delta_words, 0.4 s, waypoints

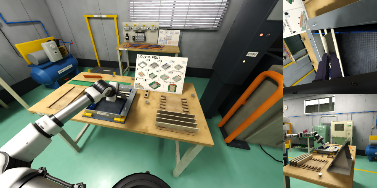R -156 433 538, 11 70 70, -16 71 -69, 5. Base. Head 0 39. Camera 551, 0 63 78, 100 0 0

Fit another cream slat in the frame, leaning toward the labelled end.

R down 16 tipaway 0 close 5 B500500500
